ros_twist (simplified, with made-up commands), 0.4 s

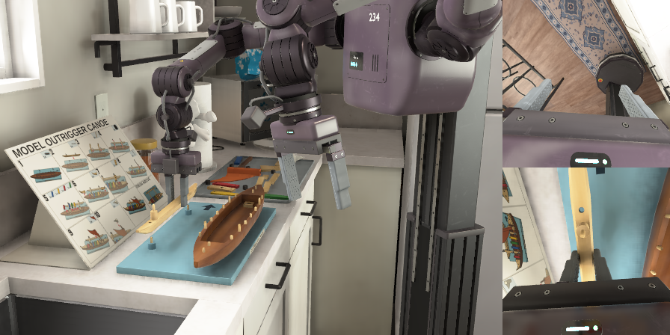R 526 -185 76, 0 0 -100, -83 56 0, 22. L 426 350 232, -18 12 -98, 19 -97 -16, 110. Base. Camera 803 1086 487, -33 -91 -25, -94 34 0

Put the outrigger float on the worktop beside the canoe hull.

right_twist: {linear: {x: -0.001, y: -0.001, z: -0.002}, angular: {x: 0.00, y: 0.00, z: 0.00}}
right_gripper: {position: 0.000}
left_twist: {linear: {x: 0.000, y: -0.001, z: 0.000}, angular: {x: 0.00, y: 0.00, z: 0.00}}
left_gripper: {position: 0.110}
cmd_vel: {linear: {x: 0.000, y: 0.000}, angular: {z: 0.000}}
